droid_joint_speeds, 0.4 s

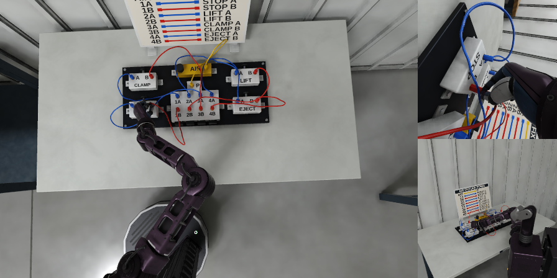R joints 54 87 -80 97 13 -39 25, 465 -554 936, 18 -78 -60, 96 26 -5, 0, tips 13 32 103, 14 41 105, 6 36 54, -8 34 49, -18 34 44. Torso joints 683. Base. Camera 103 -521 2113, 8 -7 -99, -74 -67 -1

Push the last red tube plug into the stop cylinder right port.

[0.05, 0.07, 0.05, 0.10, 0.14, -0.06, -0.14, 1.00, 0.000, 0.000, 0.000, 0.000, 0.000, 0.000, 0.000, 0.003, -0.002, 0.001, 0.002, -0.002, 0.000, 0.000, 0.000, 0.000, 0.000, 0.000, 0.000]
